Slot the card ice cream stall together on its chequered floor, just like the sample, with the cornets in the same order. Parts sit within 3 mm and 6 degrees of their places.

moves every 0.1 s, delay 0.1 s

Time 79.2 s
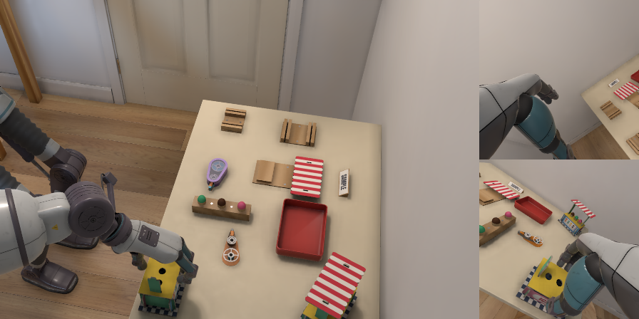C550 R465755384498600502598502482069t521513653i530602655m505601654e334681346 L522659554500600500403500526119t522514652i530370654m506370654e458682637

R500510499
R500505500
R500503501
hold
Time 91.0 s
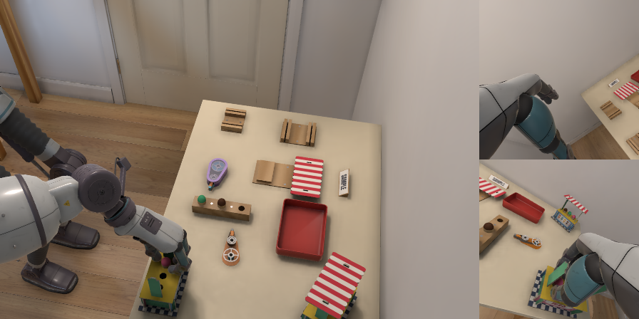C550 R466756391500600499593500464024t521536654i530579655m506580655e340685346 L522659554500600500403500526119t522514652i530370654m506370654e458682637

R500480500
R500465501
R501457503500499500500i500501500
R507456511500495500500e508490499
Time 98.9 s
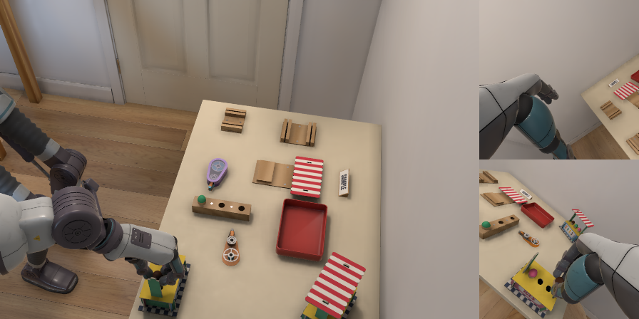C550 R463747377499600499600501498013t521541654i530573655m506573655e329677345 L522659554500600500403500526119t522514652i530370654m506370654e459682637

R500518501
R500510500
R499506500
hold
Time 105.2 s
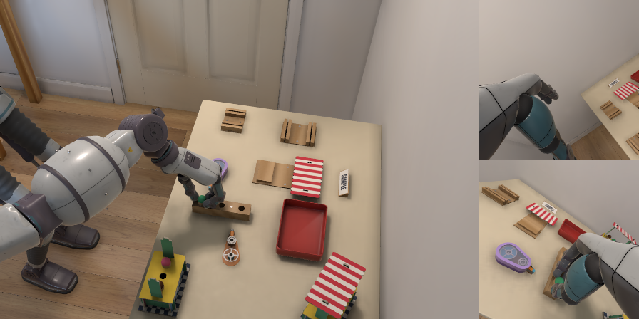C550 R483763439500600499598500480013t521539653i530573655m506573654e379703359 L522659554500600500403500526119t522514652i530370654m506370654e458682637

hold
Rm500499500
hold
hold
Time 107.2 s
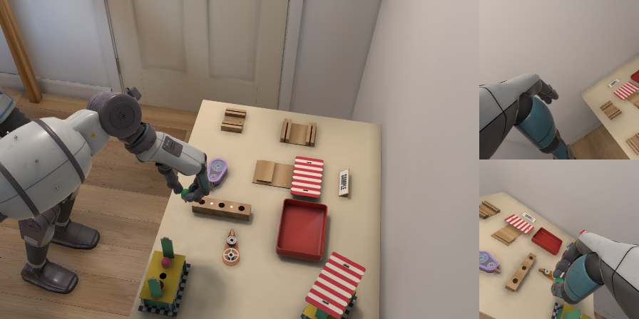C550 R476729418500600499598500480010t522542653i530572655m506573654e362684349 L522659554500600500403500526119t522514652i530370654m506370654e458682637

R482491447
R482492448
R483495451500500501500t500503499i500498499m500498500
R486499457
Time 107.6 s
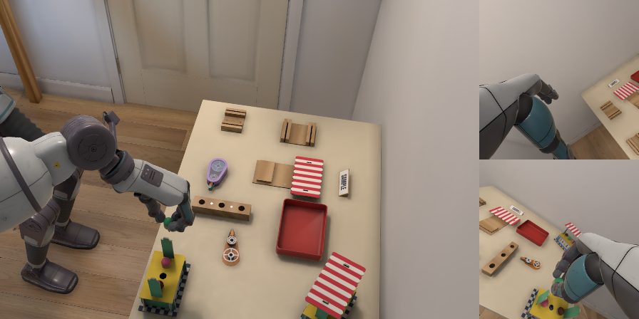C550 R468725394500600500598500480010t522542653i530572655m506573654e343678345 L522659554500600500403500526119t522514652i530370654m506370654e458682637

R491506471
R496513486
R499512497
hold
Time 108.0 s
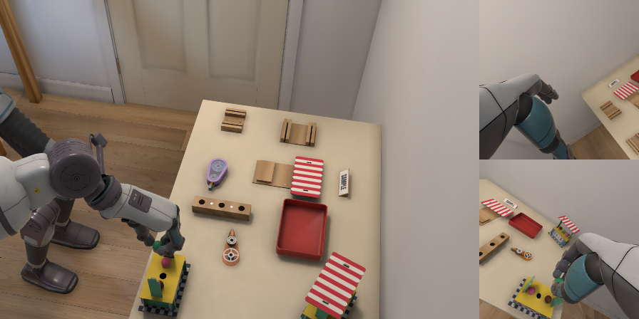C550 R464728384499600500598501481009t522542653i530571654m506572655e333675345 L522659554500600500403500526119t522514652i530370654m506370654e458682637

hold
hold
R500509500
R500520500
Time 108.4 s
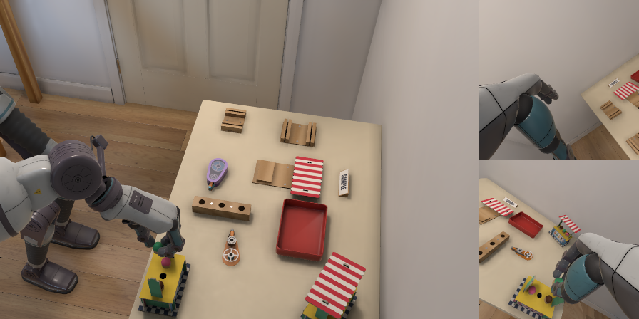C550 R465728384499600499598501480009t522542653i530571654m506572655e333675345 L522659554500600500403500526119t522514652i530370654m506370654e458682637

R500534499500499499500
R500540500e498503500
R499540500e502505501
R500534500
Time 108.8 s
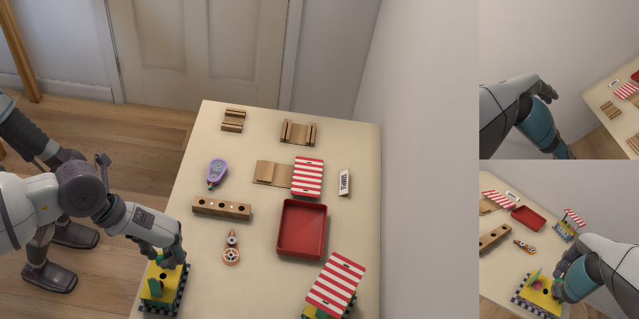C550 R465742384500600499598500481009t522542653i530571654m506572655e333677345 L522659554500600500403500526119t522514652i530370654m506370654e458682637

R500530500
R500525500
R500517500
R499510500
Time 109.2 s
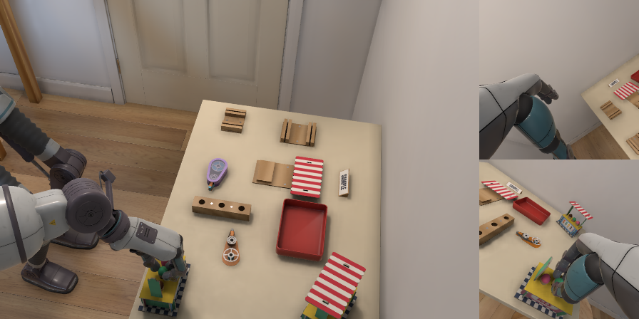C550 R465754384500600499598500482009t522542653i530571654m506572655e334680345 L522659554500600500403500526119t522514652i530370654m506370654e458682637

R499505500
R500503500
hold
hold
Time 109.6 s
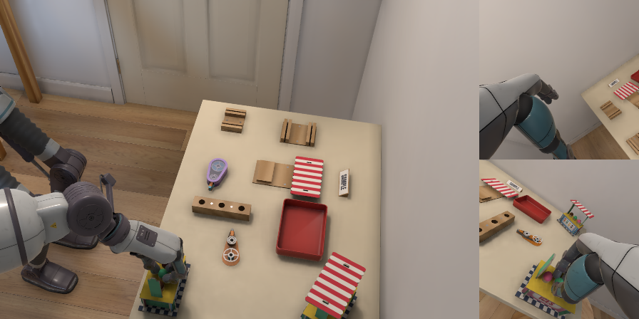C550 R465756384500600499598500481009t522542653i530571654m506572654e334681346 L522659554500600500403500526119t522514652i530370654m506370654e458681637

hold
Rt500502500i500499500
Rt500501500i500501500m500500501
Rt500499500m500501500
Ri500501500
Rt500499500i500501500m500502500
Rt500498500i500502500m500502500
Rt500495500i500506500m500506500
Rt500494500i500508500m500507500
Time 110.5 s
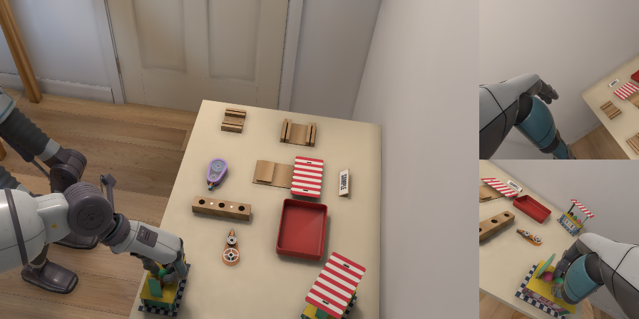C550 R465756384500600499598500481013t522540653i530573654m506573654e334681346 L522659554500600500403500526119t522514652i530370654m506370654e458682637

Rt500497500i500505500m500505500
hold
Rt500501500
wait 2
R500490500
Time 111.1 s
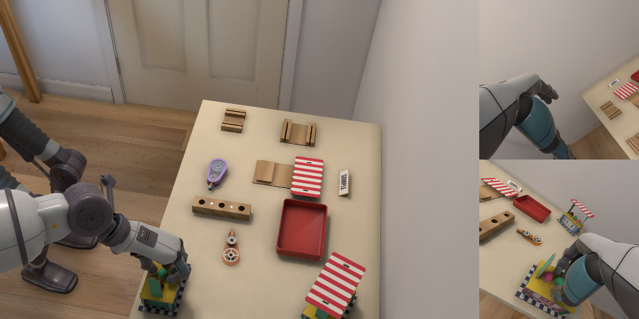C550 R465756384500600499598500481023t522536653i530579654m506580654e334681346 L522659554500600500403500526119t522514652i530370654m506370654e458682637

R500478500
R500462500
R502454503t500498500i500502500m500502500
R512455512t500495500i500506500m500505500
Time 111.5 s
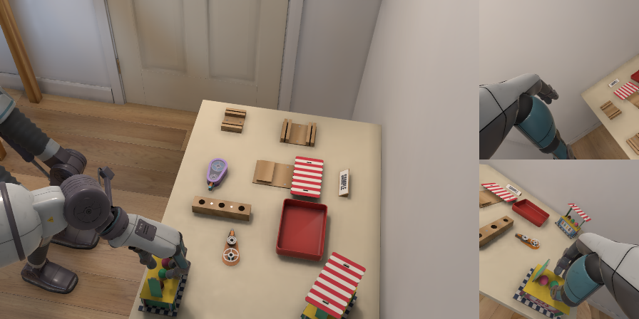C550 R465748384500600499598500481023t522536653i530579654m506580654e333679345 L522659554500600500403500526119t522514652i530370654m506370654e458682637

R524465522t500492500i500509500m500508500e533502501
R535483531t500490500i500510500m500510500e547508503
R541497535t500489500i500510500m500511500
R542507538t500489500i500511500m500511500
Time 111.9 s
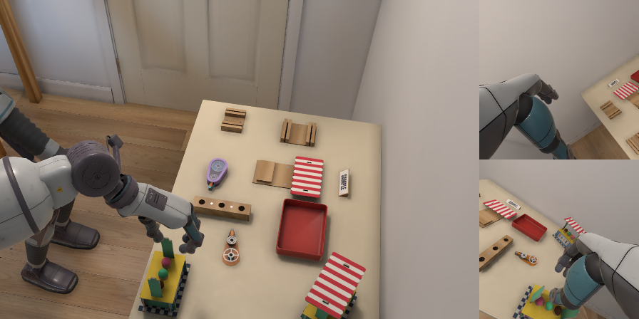C550 R473733392500600499598499481040t521528653i530588654m505588654e343679346 L522659554500600500403500526119t522514652i530370654m506370654e458681637

R542508538t500489500i500511500m500511500
R541508538t500489500i500511500m500511500e555516515
R541507537t500488500i500511500m500511500e554513518
R541507538t500488500i500510500m500511500e552512520
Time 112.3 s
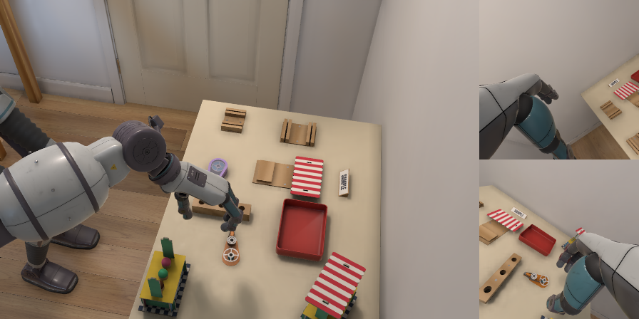C550 R490736407500600500598500481068t521515654i530603654m505603654e367687351 L522659554500600500403500526119t522514652i530370654m506370654e459681637

R542507537i500508500e551512523
R541509538e550512526
R542508537e548510528
R541507537e547509530
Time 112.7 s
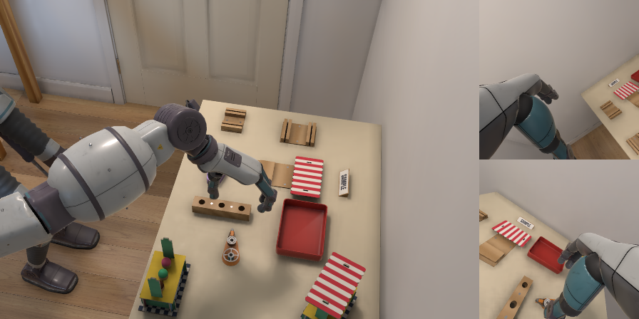C550 R507739422499600500598501481090t521503654i530613654m505613654e388692360 L522659554500600500403500526119t522514652i530370654m506370654e459682637

R541508537e546508532
R541508538500500500500e544508534
R542508537e542506536
R542508537e540505537
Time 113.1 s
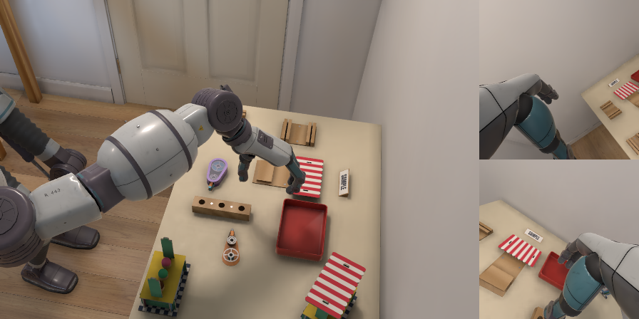C550 R525743438499600500598501481091t521502654i530614654m505613654e407695373 L522659554500600500403500526119t522514652i530370654m506370654e459682637

R541508537e538504538
R540509537e536506541
R539512535e532505541
R532524529e524509536
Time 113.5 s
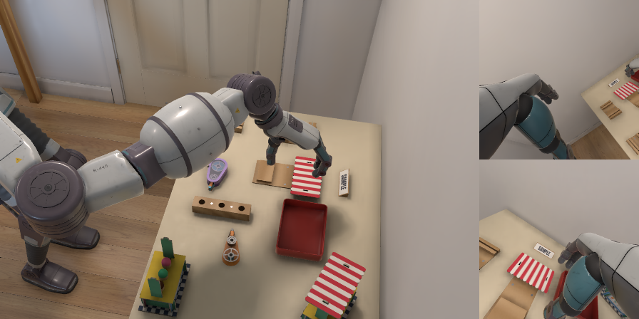C550 R542746453498600500598502481091t521502654i530614654m505613654e423697389 L522659554500600500403500526119t522514652i530370654m506370654e459682637

R523533520e515514527
R512533510500501498500e506515515
R505524502
R500512499
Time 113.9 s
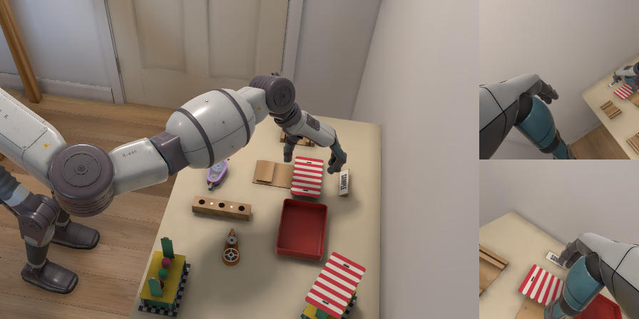C550 R551756462498600500598502481091t521502654i530614654m505613654e431701402 L523660554500600500403500526119t522514652i530370654m506370654e459682637

hold
hold
hold
R500511500i500497500m500498500
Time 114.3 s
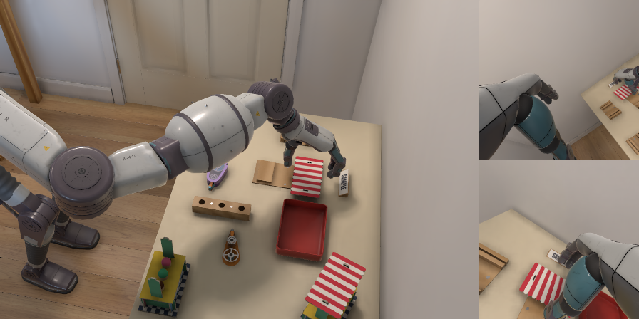C550 R552760462500600500598500480091t521502654i530614654m505613654e431702402 L522659554500600500403500526119t522514652i530370654m506370654e459682637

R500520500t500503500i500496500m500497500
R499524500m500499500
R500518500t500499500m500499500
R500512500t500501500
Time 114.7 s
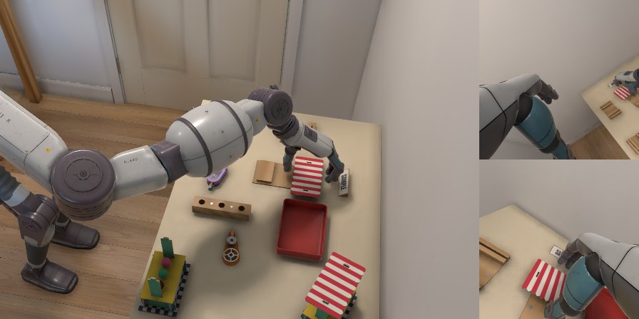C550 R552766462500600500598500480086t521504654i530610654m505611654e430706403 L522659554500600500403500526119t522514652i530370654m506370654e459682637

R500504501500499499500t500502500i500498500m500499500
Rt500500499i499500500
Rt500502500i500499500m500498500
Rt500504500i500496500m500495500
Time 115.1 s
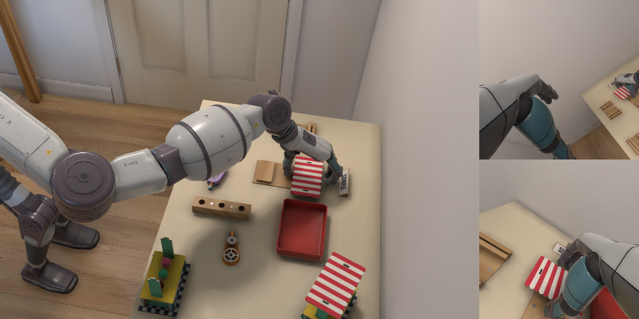C550 R552769462500600499598500481084t521505653i530609654m505611654e430707403 L522659554500600500403500526119t522514652i530370654m506370654e459682637

Rt500506500i500494500
Ri500494500m500495500
Rt500504500i500494500m500495500
Rt500505500i500499500m500495500
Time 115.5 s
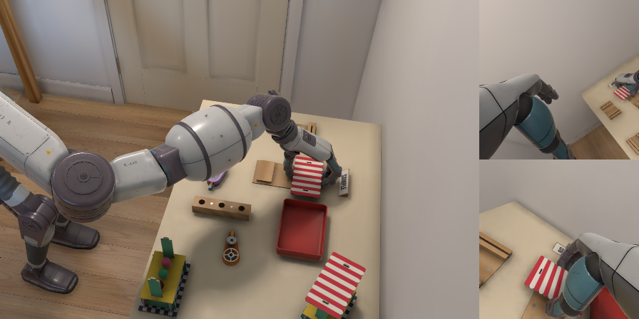C550 R552769462500600500598500481075t521510653i530604654m505606654e430707403 L522659554500600500403500526119t522514652i530370654m506370654e459682637

Rt500499500m500495500
Rt500502500i500498500m501500500
Rt500504500i500496500
Rt500505500
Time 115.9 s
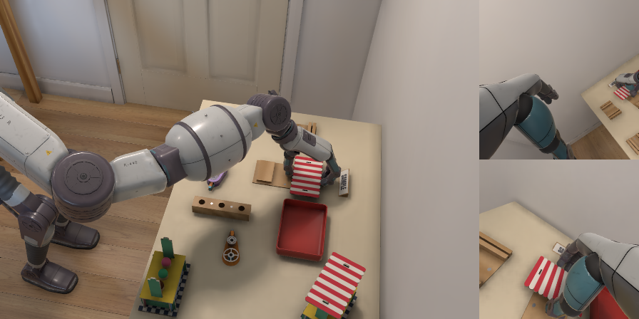C550 R552769462500600500598500481073t521509653i530603654m506602655e430707403 L522659554500600500403500526119t522514652i530370654m506370654e459682637

Rm500499500
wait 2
R500497500
R500492500
R500480499e502488496
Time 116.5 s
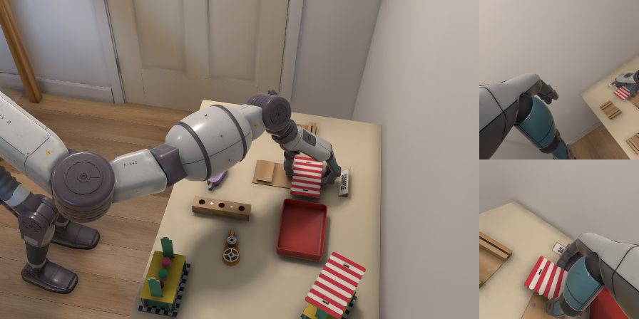C550 R552769462500600500598500481072t521510653i530602654m506603655e430707403 L522659554500600500403500526119t522514652i530370654m506370654e459682637

R499468499e503482494
R497454496e501478490
R491449492e498478485
R482450483e491478476
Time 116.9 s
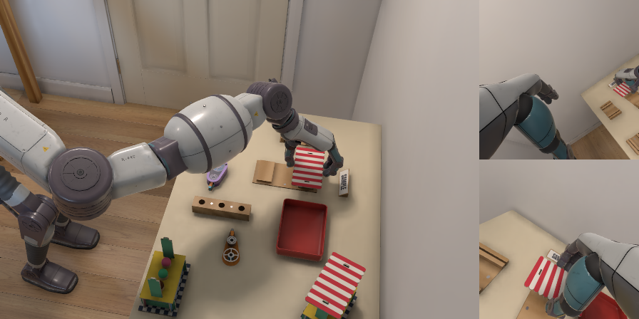C550 R551757462501600500598499481072t521510653i530602654m506603655e430701400 L522659554500600500403500526119t522514652i530370654m506370654e458682637

R473458476e482482468
R465470468e474487463
R460480463e467492460
R458488460e462495460
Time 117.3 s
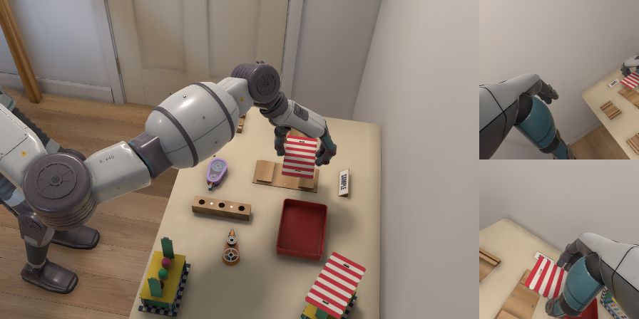C550 R541739453501600499598499481072t521510653i530602654m506603655e423694388 L522659554500600500403500526119t522514652i530370654m506370654e458682637

R457493460e459496461
R457495460e458495463
R456496460500500502500e456495465
R456495460e454493467
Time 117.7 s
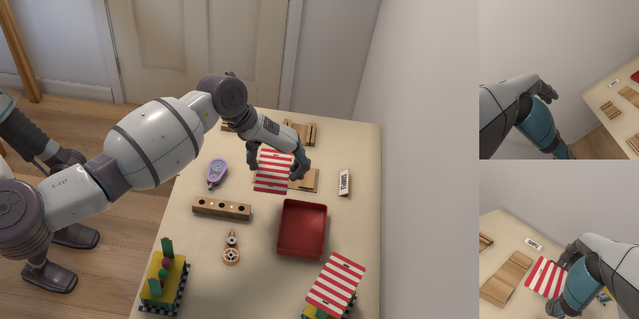C550 R524735437501600499598498481072t521510653i530602654m506603655e406692372 L522659554500600500403500526119t522514652i530370654m506370654e458682637

R456495460e452492469
R456495459e450491471
R457495460e449490474
R457495460e447489476
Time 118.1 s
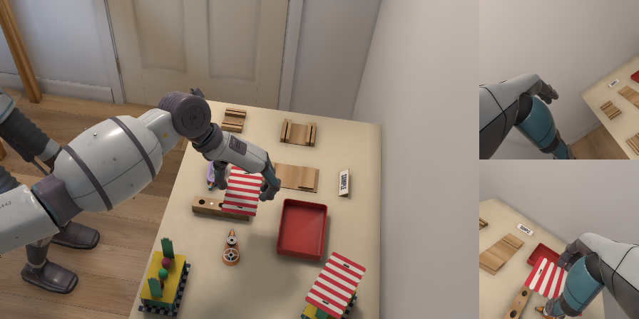C550 R506733421501600499598499481072t521510653i530602654m506603655e387689359 L522659554500600500403500526119t522514652i530370654m506370654e459682637

R456495460e446488479
R456495460t501504500m499499499e444487481
R457494460e443485484
R457495460e443483487
